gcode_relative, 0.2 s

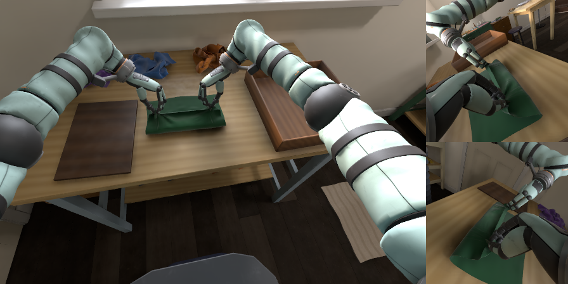R 609 -107 54, -33 3 -94, 4 100 2, 0, tips 13 35 102, 17 46 104, 4 47 103. L 610 63 54, -34 -4 -94, -3 100 -3, 0, tips 12 -35 103, 18 -46 105, 4 -46 105. Base. Camera 204 -16 487, 52 -14 -84, -18 -98 5

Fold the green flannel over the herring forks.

T1 G91 G1 X2.1 Y0.0 Z-4.5 A0.0 B-0.2 C0.1 S0.0
T2 G91 G1 X2.7 Y-0.2 Z-3.5 A-0.2 B-0.2 C0.0 S0.2
